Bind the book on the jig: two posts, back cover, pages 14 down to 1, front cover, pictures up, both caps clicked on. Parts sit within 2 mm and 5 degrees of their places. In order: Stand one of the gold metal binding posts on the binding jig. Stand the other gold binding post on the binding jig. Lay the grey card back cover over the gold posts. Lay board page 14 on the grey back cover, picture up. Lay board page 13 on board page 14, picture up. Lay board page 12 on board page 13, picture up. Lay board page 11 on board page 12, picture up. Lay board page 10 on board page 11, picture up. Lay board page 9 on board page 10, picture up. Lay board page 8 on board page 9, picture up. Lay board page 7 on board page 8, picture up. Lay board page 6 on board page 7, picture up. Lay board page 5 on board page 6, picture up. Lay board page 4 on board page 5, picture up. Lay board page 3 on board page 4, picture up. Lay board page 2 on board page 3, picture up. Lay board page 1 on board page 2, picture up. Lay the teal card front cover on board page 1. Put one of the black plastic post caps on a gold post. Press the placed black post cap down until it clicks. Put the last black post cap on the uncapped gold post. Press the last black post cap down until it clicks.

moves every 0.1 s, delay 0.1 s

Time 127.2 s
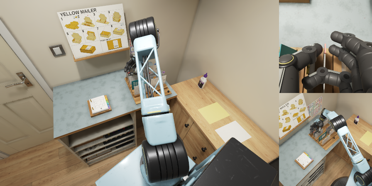C549 R475691474439576479466499594012t500482676i530519678m500517678r470475619e500571397

hold
Rt500513495m500484492
Rt500516493m500481490
hold
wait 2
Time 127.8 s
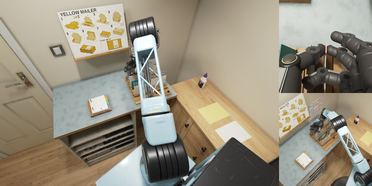C549 R475691474439576479466499594000t500490674i530519678m500510675r470475619e500571397

hold
R500494499
R500486499
R500472499
R500459499
R500447500
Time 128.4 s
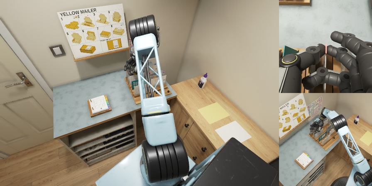C549 R475686474439576479466499594000t500490674i530519678m500510675r470475619e500567395

R499443499500501500500e498472482
R493443498499506502500e498469479
R486447496497512505500e499467476
R481453494496516507500
